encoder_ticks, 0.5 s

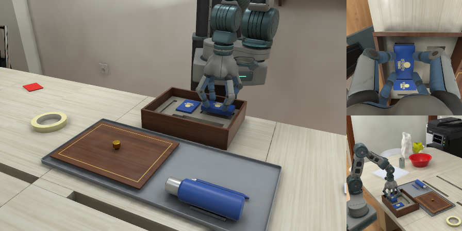R joints -55 83 11 130 0 40 36, 415 -7 78, 0 0 -100, 43 -90 0, 62, tips 0 -40 157, 40 0 157, 0 41 157, -40 0 157. Torso joints 534. Base. Camera 1268 -64 465, -88 -9 -46, -11 99 1
1426,2997,2170,3522,2049,2498,2455,62,0,-40,157,40,0,157,0,41,157,-40,0,157,534,0,0,2048

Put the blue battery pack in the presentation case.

1429,2996,2186,3526,2049,2478,2453,47,0,-27,153,19,0,150,0,19,150,-19,0,149,534,0,0,2048
